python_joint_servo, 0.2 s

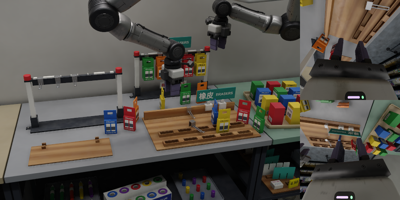R joints 19 25 -55 121 31 -108 60, 322 -90 1158, 0 1 -100, 7 -100 -1, 36. L joints 45 47 -113 117 31 -63 2, 229 206 1032, -1 0 -100, -100 1 1, 35. Torso joints 721. Base. Camera -835 868 1583, 80 -42 -43, -46 -89 0
right.servo_j([0.323, 0.436, -0.958, 2.112, 0.542, -1.888, 1.045])
right.gripper.move(0.036)
left.servo_j([0.792, 0.813, -1.976, 2.046, 0.539, -1.105, 0.038])
left.gripper.move(0.035)
torso.move(0.721)
base.move(0.000, 0.000, 0.000)

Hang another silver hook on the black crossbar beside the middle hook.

right.servo_j([0.323, 0.436, -0.958, 2.114, 0.543, -1.889, 1.046])
left.servo_j([0.692, 0.675, -1.981, 1.961, 0.458, -1.129, 0.160])
